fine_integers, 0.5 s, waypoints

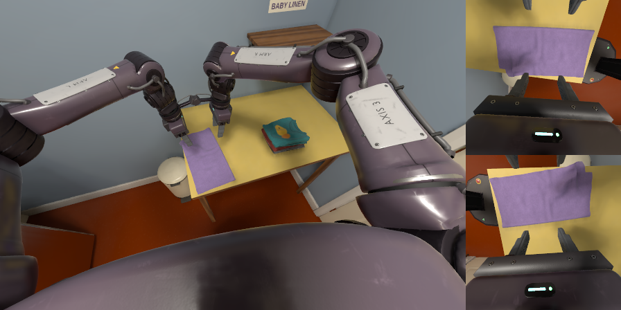R 587 -32 179, -3 16 -99, 98 19 0, 59. L 564 95 180, 3 -16 -99, -98 -19 0, 60. Base. Camera 127 -12 668, 54 -10 -83, -18 -98 0
58721,-3170,17910,-19141,-23297,-1556,5887,56372,9474,17985,23345,-19319,1869,5997,0,0,0

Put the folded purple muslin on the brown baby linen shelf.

58762,-3241,5646,-19134,-23296,-1550,5887,56314,9517,5681,23344,-19318,1858,5997,-1,-3,4
